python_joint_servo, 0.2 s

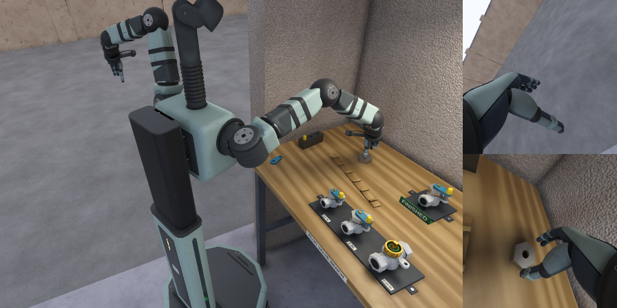R joints 113 9 -28 67 -37 -6 -10, 644 -331 49, 0 -2 -100, 97 26 0, 62, tips 12 2 105, 20 76 106, 5 76 105, -8 34 55. L joints 167 10 -115 111 -43 -23 -7, 75 630 319, 0 3 -100, -31 -95 -2, 81, tips 13 10 103, 18 -89 104, 3 -89 105, -11 -90 102. Torso joints 718. Base. Camera -436 -739 810, 52 63 -58, 74 -67 -7
right.servo_j([1.972, 0.154, -0.482, 1.177, -0.653, -0.111, -0.172])
right.gripper.move(0.062)
right.move_thumb(0.012, 0.002, 0.105)
right.move_index(0.020, 0.076, 0.106)
right.move_middle(0.005, 0.076, 0.105)
right.move_ring(-0.008, 0.034, 0.055)
left.servo_j([2.920, 0.178, -2.006, 1.938, -0.744, -0.399, -0.125])
left.gripper.move(0.081)
left.move_thumb(0.013, 0.010, 0.103)
left.move_index(0.018, -0.089, 0.104)
left.move_middle(0.003, -0.089, 0.105)
left.move_ring(-0.011, -0.090, 0.102)
torso.move(0.718)
base.move(0.000, 0.000, 0.000)

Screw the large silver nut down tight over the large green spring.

right.servo_j([1.962, 0.154, -0.477, 1.172, -0.648, -0.104, -0.171])
right.move_thumb(0.013, 0.002, 0.105)
